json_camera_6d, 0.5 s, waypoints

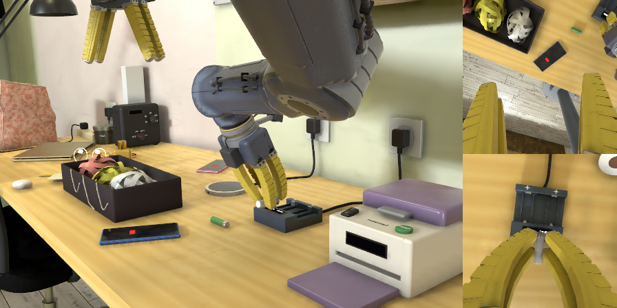R 75 86 951, 38 82 43, 60 14 -79, 11. L -204 -174 935, 3 98 20, 91 5 -41, 110. Camera 337, -3 -98 -20
{"right": {"position": [0.075, 0.086, 0.951], "rotation": [0.706, -0.561, 0.433, 0.596, 0.140, -0.791], "gripper": 0.011}, "left": {"position": [-0.204, -0.174, 0.935], "rotation": [0.412, -0.197, 0.890, 0.911, 0.052, -0.410], "gripper": 0.110}}

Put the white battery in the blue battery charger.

{"right": {"position": [0.137, 0.084, 0.972], "rotation": [0.727, -0.531, 0.434, 0.582, 0.143, -0.800], "gripper": 0.008}, "left": {"position": [-0.204, -0.174, 0.935], "rotation": [0.412, -0.197, 0.890, 0.911, 0.052, -0.410], "gripper": 0.110}}
